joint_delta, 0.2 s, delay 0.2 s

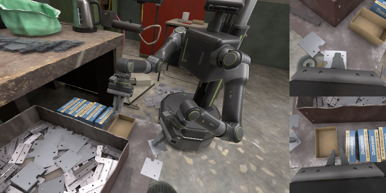R joints 71 -19 43 10 -84 -16, 682 150 77, 29 33 -90, 75 -66 0, 15. L joints 19 36 110 37 -88 8, 570 346 16, 57 -9 -81, -15 -99 0, 0. Torso joints 281. Camera 822 666 538, -39 -72 -58, -90 42 9

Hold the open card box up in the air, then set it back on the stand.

R499500504500498500500 L486576517617527503524
